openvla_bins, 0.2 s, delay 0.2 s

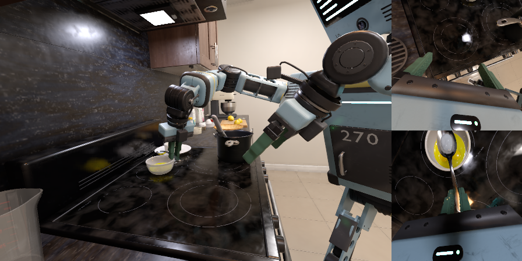R -77 85 668, -13 89 44, 80 -16 58, 13. L 147 39 401, -41 68 61, 71 -18 68, 110. Camera 304, -5 -98 -19

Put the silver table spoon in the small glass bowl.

124 131 133 111 131 116 0 128 128 128 128 128 128 254
